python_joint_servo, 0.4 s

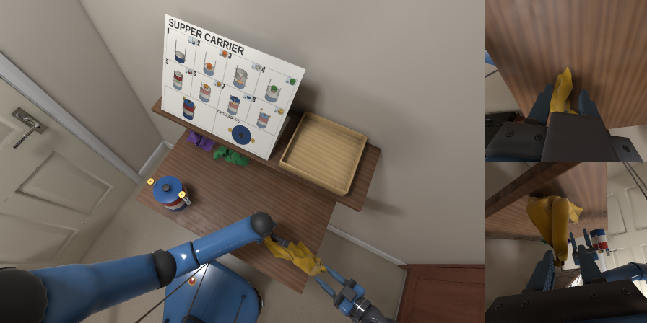R joints 49 6 83 57 -115 -105, 399 -327 142, 29 83 -48, -94 34 2, 40. L joints -39 14 78 4 -85 111, 439 -90 62, 5 -13 -99, 95 -30 9, 46. Torso joints 786. Base. Camera 293 -51 1037, 36 17 -92, 47 -88 2
right.servo_j([0.863, 0.099, 1.448, 1.002, -2.012, -1.839])
right.gripper.move(0.040)
left.servo_j([-0.672, 0.248, 1.363, 0.069, -1.491, 1.932])
left.gripper.move(0.046)
torso.move(0.786)
base.move(0.000, 0.000, 0.000)

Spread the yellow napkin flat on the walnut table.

left.servo_j([-0.672, 0.249, 1.359, 0.071, -1.486, 1.931])
left.gripper.move(0.049)
